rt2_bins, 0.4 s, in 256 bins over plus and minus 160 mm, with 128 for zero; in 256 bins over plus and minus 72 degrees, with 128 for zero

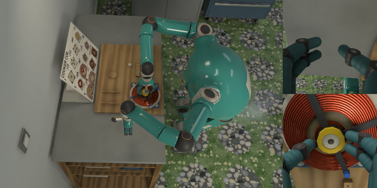R 394 79 67, -1 1 -100, 99 12 -1, 47, tips 0 -32 146, 12 31 147, -12 31 147. L 471 369 145, -1 0 -100, 12 -99 0, 26, tips 0 22 145, 12 -21 146, -12 -21 146. Base. Camera 410 985 1552, 0 -51 -86, -100 -8 4

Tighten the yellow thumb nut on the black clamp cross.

0 128 127 128 129 126 212 159 128 128 128 128 128 128 128 128 128 128 128 128 128 128 128 204 128 128 128 128 128 128 128 128 128 128 128 128
